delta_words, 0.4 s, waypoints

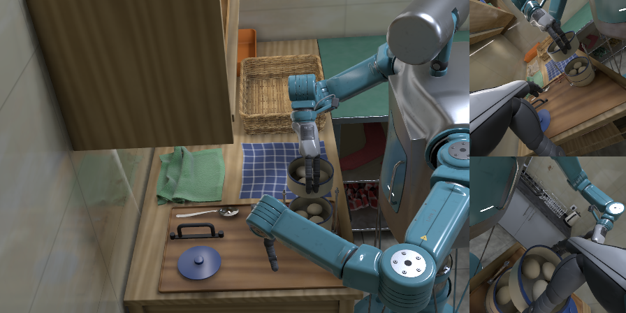R 124 988 1133, 0 100 -3, -2 -3 -100, 96, tips 15 -19 119, 22 111 121, 4 110 124. L 0 997 906, 0 100 1, 19 1 -98, 96, tips 15 31 112, 21 -124 112, 4 -124 113. Base. Camera 1221, -5 63 78, 100 7 0

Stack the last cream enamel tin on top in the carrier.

R down 4 tipaway 0t498521505i498476506m501485502 L right 0t500500500i500499499m500500501 B500500500
